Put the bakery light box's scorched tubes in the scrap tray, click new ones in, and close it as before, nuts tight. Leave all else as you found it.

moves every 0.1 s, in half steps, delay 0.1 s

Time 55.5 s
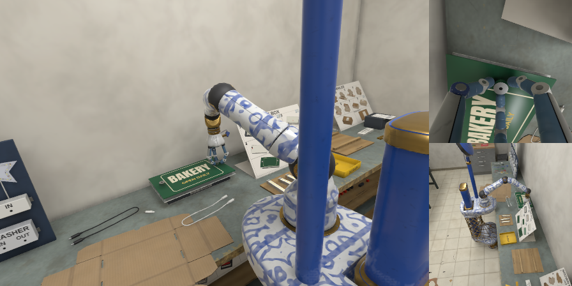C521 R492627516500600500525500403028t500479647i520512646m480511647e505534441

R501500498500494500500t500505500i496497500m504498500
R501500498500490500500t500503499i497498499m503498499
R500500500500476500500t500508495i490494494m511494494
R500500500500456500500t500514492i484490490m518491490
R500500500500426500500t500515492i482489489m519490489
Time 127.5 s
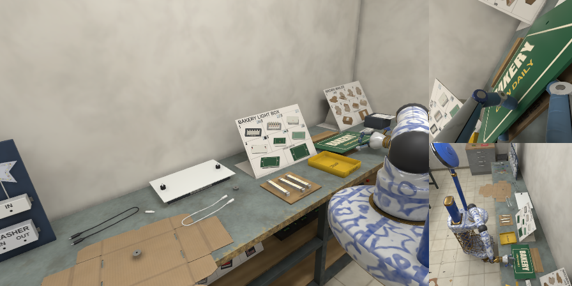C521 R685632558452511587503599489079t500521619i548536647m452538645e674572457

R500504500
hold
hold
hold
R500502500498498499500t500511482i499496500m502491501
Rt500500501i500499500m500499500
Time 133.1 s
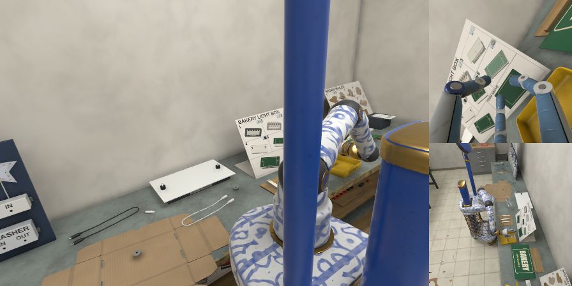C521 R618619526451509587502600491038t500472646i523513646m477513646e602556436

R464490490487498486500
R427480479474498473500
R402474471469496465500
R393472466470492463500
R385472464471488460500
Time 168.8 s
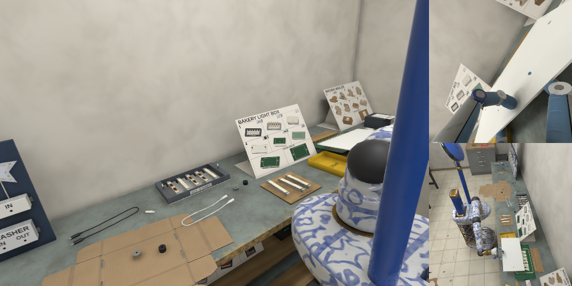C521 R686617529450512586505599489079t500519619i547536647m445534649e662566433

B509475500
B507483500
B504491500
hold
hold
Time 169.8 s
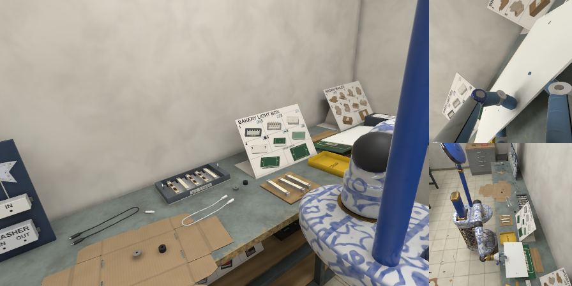C521 R694616539450512586505599489079t500519619i547536647m445534649e671566443

R488534532502500501500
R490530528
R493518517
hold
hold
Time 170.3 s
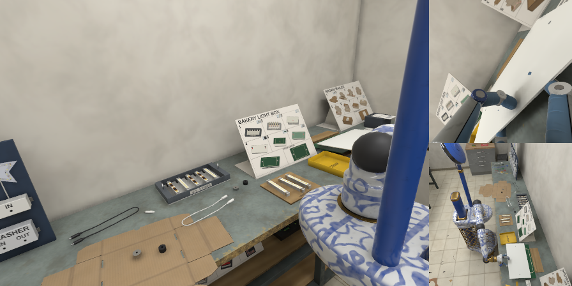C521 R692624546449511585505599489079t500519619i547536647m445534649e668579446

hold
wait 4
R500498500
hold
R500498500
hold
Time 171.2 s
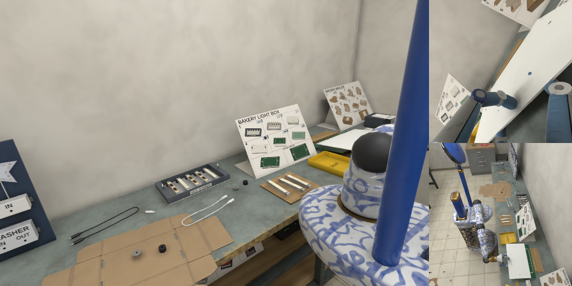C521 R692624546450511586505599490080t500520619i547536647m445535649e668579446

hold
hold
R496498498 B500498500
R492498494 B500495500
R489498492 B500492500
R483498489 B500490500
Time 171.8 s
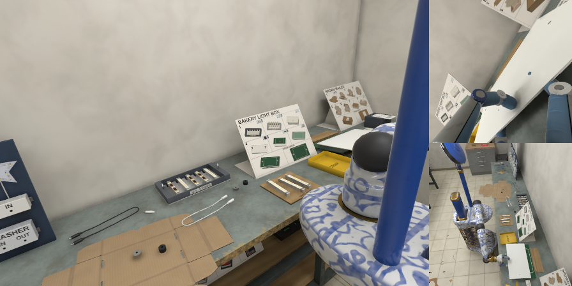C521 R692624546450511586504599490079t500519619i547536647m445534649e669577446

R477498488 B500488500
R475498487 B500487500
R476500485 B500486500
R476498485 B500486500
R480498487502498501500 B500488500
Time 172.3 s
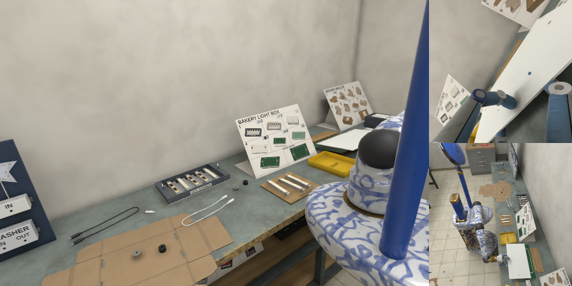C521 R692624546450511586505599490079t500519619i547536647m445535649e675566449

R482498491 B500490500
R486498493 B500492500
R491498495 B500495501
hold
hold
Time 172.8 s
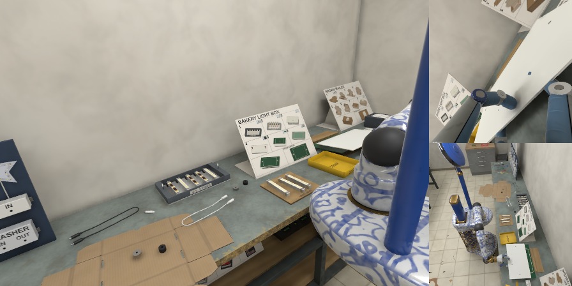C521 R692624546450511586504599490079t500519619i547536647m445534649e679562452

hold
hold
hold
R502508501
R504520502502500501500
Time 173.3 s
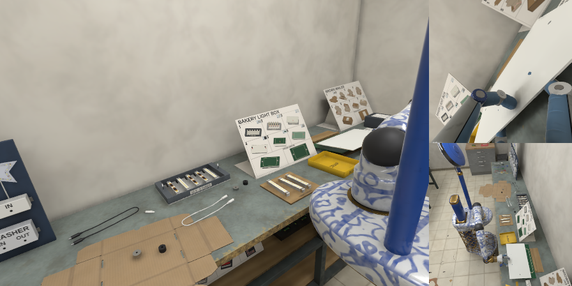C521 R692624546449511586504599490079t500519619i547536647m445535649e679562452

R504522502
R502520501
R500518500
R500516500
R500516500
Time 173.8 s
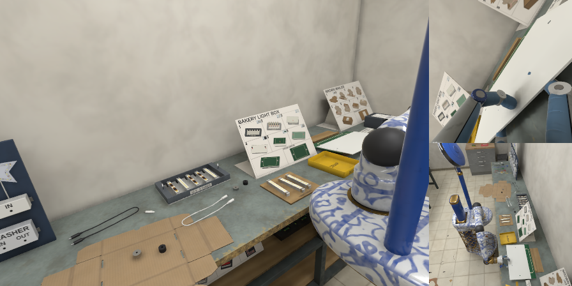C521 R692630547449510586505599491079t500519619i547535647m445535649e679568452

R500516500498502504500
R500516500
R502518501495502502500
R502514501
hold
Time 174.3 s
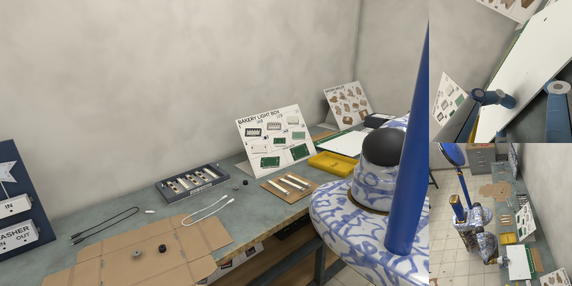C521 R693633547450509586503600491075t500517619i547531647m446534649e680572452

hold
R499506502t500517472i500496499m509481502
R499506502494500499500t500507491i500499500m503494501
Rt500499500i500499500m499500500
R502504501t500498500i502498501
R504502497499502502500t500498500i502499501m498499501
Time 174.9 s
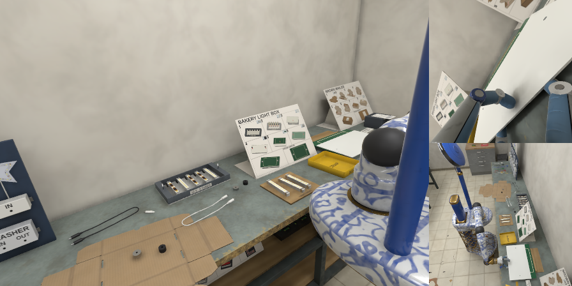C521 R692634547450510586504600491077t500517619i547534647m446536649e680573452

R504500493503502504500t500498500i503500501m497500501
R505500491504500505500t500487511i507502500m492503500
R505500491505500503500t500466521i512504499m486505498
R509500487505500503500t500464520i515506499
R513500480t500459514i516506499m493502498
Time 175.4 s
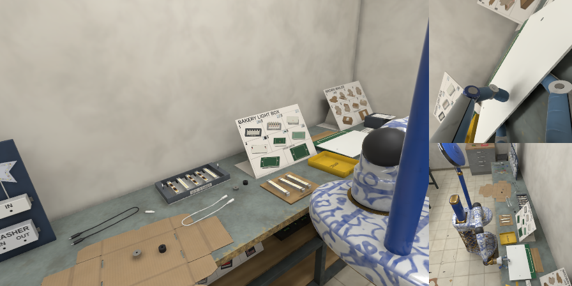C521 R693634546450507586501600493078t500507627i553534648m439538649e680575451

R515498472t500457507
R518498466t500456503
R521496464496500498500t500465500
R520496466495500497500t500476500
R519494465495500497500t500486499
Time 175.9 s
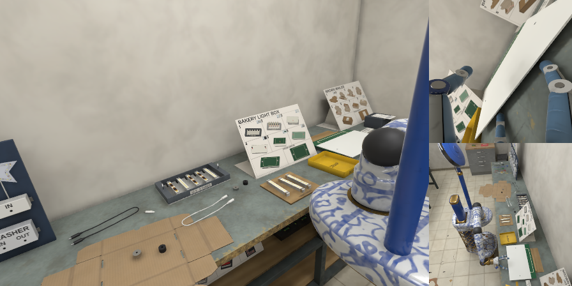C521 R698634538450505587500600495134t500437647i571541647m430541647e683573447

R518496466495500497500
R510498481
R503498495
hold
hold
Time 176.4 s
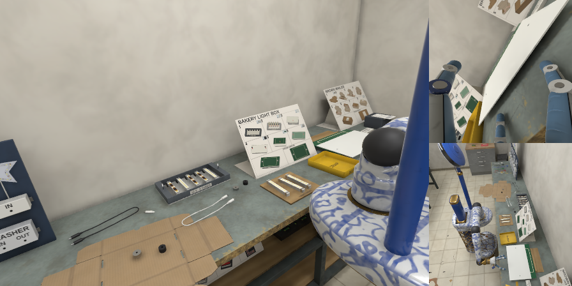C521 R702633531451509586502600491142t500418646i571541647m430541647e685569444

R474474493504478462500t500507500i495497500m504498499
R444446486509458423500t500513500i490494500m509495499
R418434479515448415500t500512500i490494499m509495499
R402432475520440420500t500509500i491495500m509494500
R392438472523434426500t500506500i490494500m510494500e428384525
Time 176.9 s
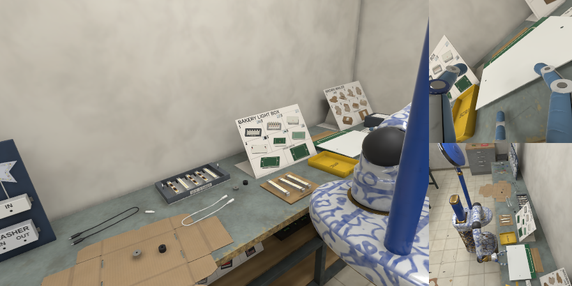C521 R691624528439528574545589504125t500430647i561535647m438536647e680551448

R383444470527432435500t500504500i490494500m511494500
R378452470530428443500t500504500i490494500m510494500
R376458469533426450500t500506500i490494500m510494500
R372466468534426457500t500508500i490494500m510494500
R372472468535426464500t500509500i490494500m510494500
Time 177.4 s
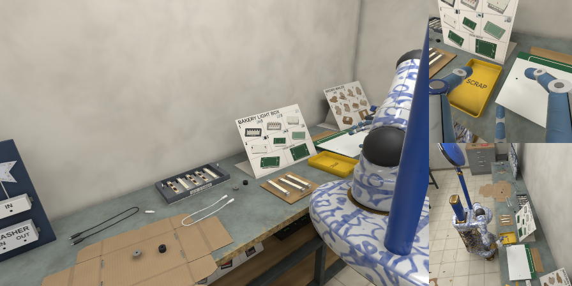C521 R663612520428551546569547555099t500438647i548528647m452528647e660523451

R371478470536426470500t500509500i490494500m510494500
R369482469536426474500t500509500i489494500m510494500
R367486468537428477500t500508500i489494500m511494500
R366488470537430481500t500511500i489494500m511494500
R366492472537432486500t500512500i495497500m509495500
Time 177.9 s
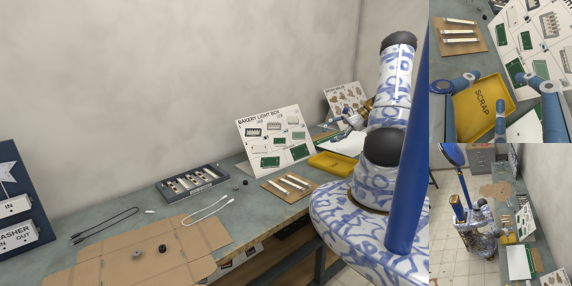C521 R624606510425565514517498599063t500453647i531518647m468518647e643509448

R367496473536434487500t500512500i495497500m505497500
R367498473536436487500t500512500m503498500
R367500473535438489500t500505498i492495497m508496497
R368504476534440491500t500519492i474485486m525486486
R369506478534442491500t500504500i500501500m499501500
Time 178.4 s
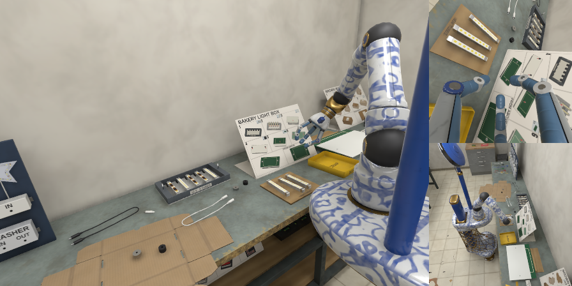C521 R587605501432573493456466583037t500471646i522512646m479512646e628503446

R367508477532444490500t500510498i491495496m508495496
R366508479532446487500t500494504i513508506m487507506
R366510484532448487500
R367514486530450486500
R367516491529452484500
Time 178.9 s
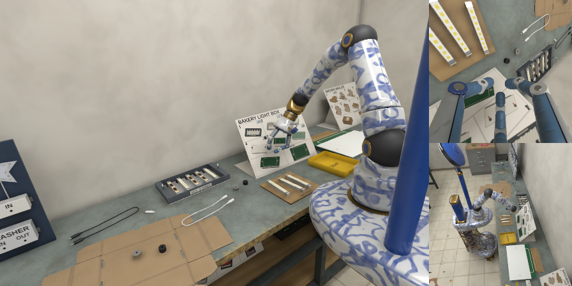C521 R551608495447583484418454535027t500476646i518511645m482510645e612503449

R365518494528452481500m498501501
R366520501526454480500
R368522510526456477500
R377526523526458473500
R389528534525460470500
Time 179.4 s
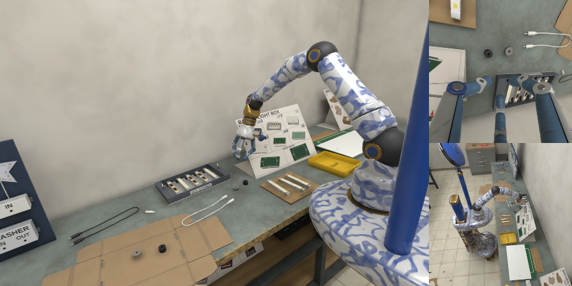C521 R515614495471595486407468483035t500474647i522513646m478513647e585513454

R413524545524462467500
R441520548524466467500
R472512532516480479500
hold
hold
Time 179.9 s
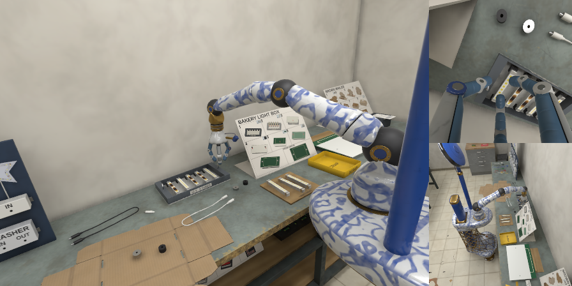C521 R495620504500600499414499449035t500474647i522513646m478513647e558539455

hold
hold
hold
hold
R502500501
hold
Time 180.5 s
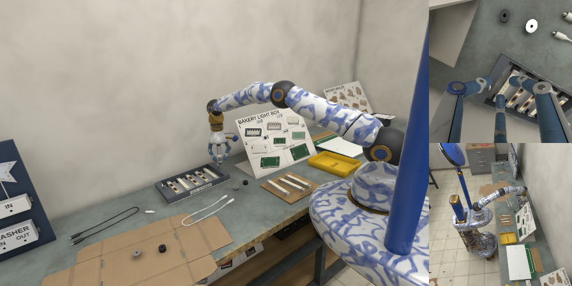C521 R496620505500600500414500449035t500474647i522513646m478513647e558539455

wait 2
B500502500
B502509500
B504520500
B506530500
B507538499
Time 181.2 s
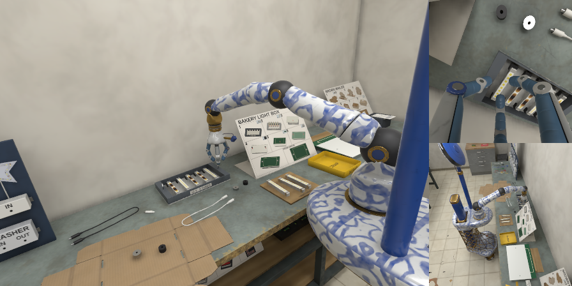C521 R492620504500600500414500449035t500474647i522513646m478513647e554539453

B508544499
B509550500
B510553500
B510554499
B510553499
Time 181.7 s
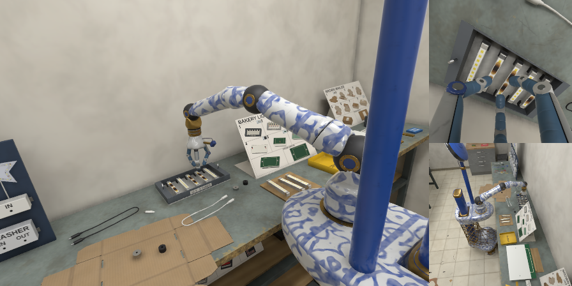C521 R468620495500600500414500449035t500474647i522513646m478513647e530539445

B510550499
B509545500
B507538500
B505529500
B504520500
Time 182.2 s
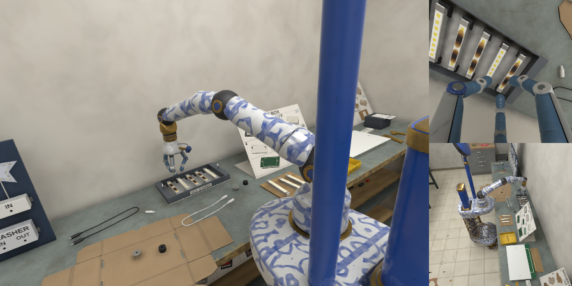C521 R445620487500600500414500450035t500474647i522513646m478513647e506539436

B502510500
hold
hold
hold
hold
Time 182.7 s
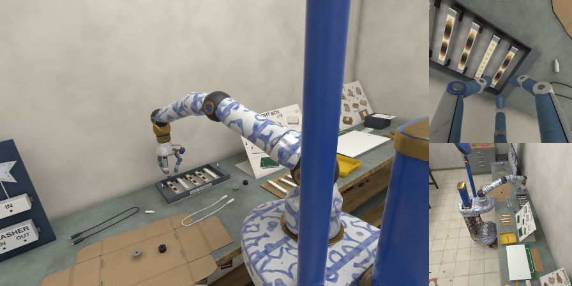C521 R439620485500600500414500450035t500474647i522513646m478513647e500539434

R496514498
R495530497
R493536496
R496530495
R497518496500498500500
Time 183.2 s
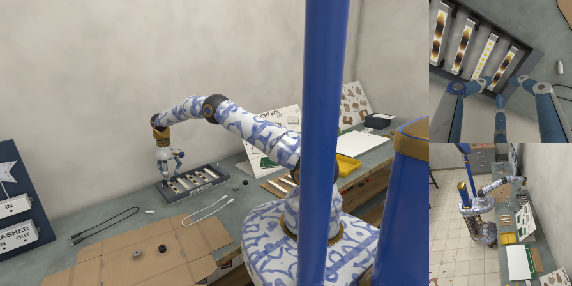C521 R438625484500600500414500450035t500474647i522513646m478513647e499542434

hold
hold
hold
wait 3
R498498499
hold
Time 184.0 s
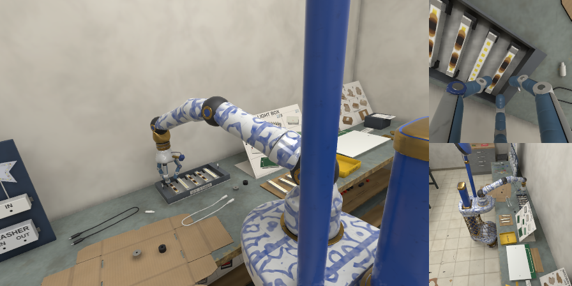C521 R437628484500600500414500449035t500474647i522513646m478513647e499543435

hold
hold
R503518495
R505536491500502500500
R504540493
R502538496
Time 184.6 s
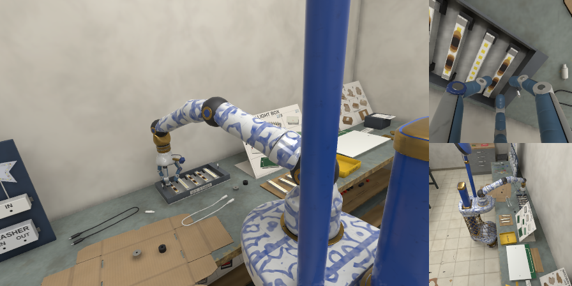C521 R437632482500600500414500449035t500474647i522513646m478513647e499543435

R499532497
R498524499
R500512500
hold
Rm500501500
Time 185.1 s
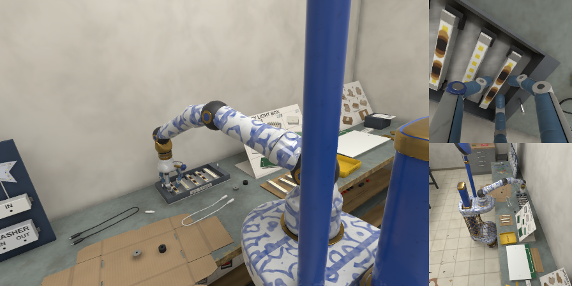C521 R438639482500600500414500450034t500474647i522511646m478512647e498546435

Ri501503501
Rt500503500i498502501m503499500
Rt500505500i496500501m505498500
Rt500505500
Rt500505500i495499500m505498500
Rt500500499i495499500m505498500
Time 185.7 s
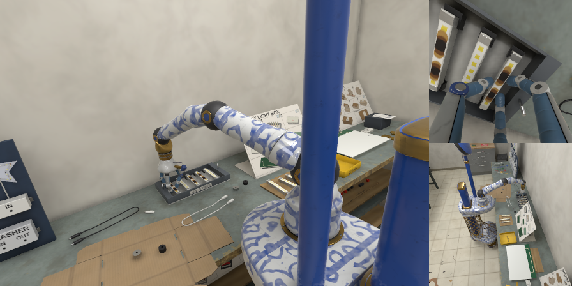C521 R438639482500600500414500450027t500478647i519509647m481510647e498547435

Ri495499500m505498500
Ri495498500m505497500
Ri495498500m505497500
Rt500499500i495498500m505497500
Ri495497500m505497500
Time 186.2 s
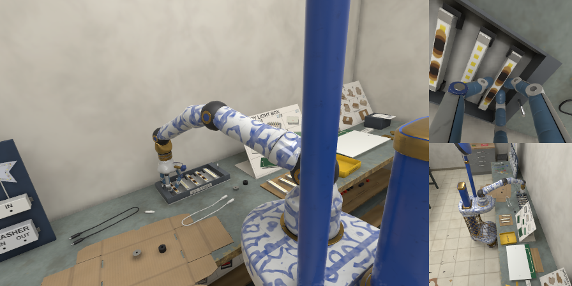C521 R438639482500600500414500450019t500477646i513507647m487507647e498547435

R500500500i495497499m505497499
Ri499499499m506496499
Rt500503499i497498498m504497498
Rt500506498i493495496m506495496
Rt500509497i489493494m509493493
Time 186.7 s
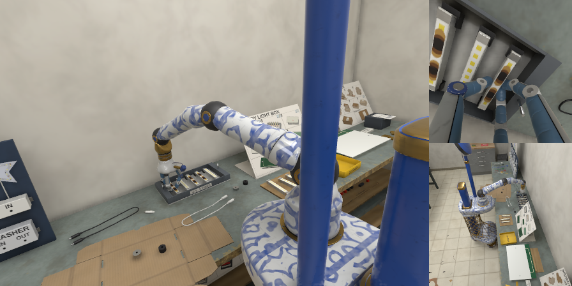C521 R437639482500600500414500450011t500476646i508505646m493505647e498547435

Rt500509497i490493494
Rt500509497m509492494
R502492501m509492494
R502486501i492493495
R500482500
R500480500
R504468500500504500500
